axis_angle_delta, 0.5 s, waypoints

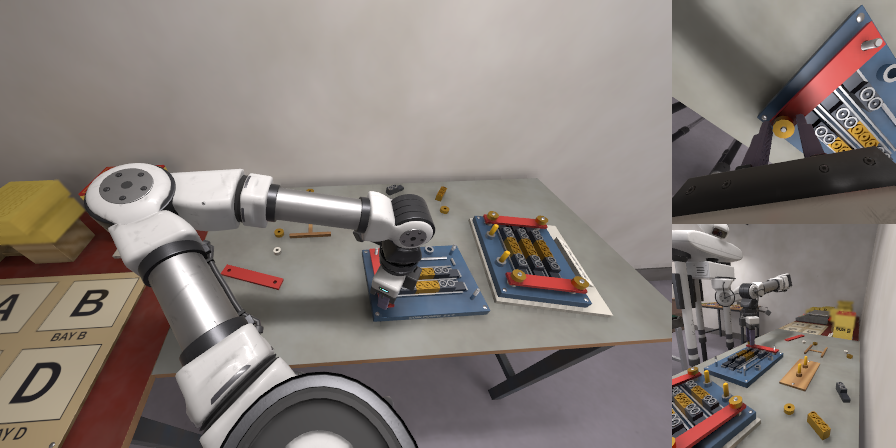R 506 -162 58, 0 0 -100, 78 -63 0, 34. Base. Camera 250 -12 552, 70 -11 -71, -15 -99 0

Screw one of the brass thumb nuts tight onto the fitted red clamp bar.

position: 0.0 0.0 0.0; rotation: 0.00 0.00 1.00 13.6; gripper: 1.9
base: 0.0 0.0 0.0
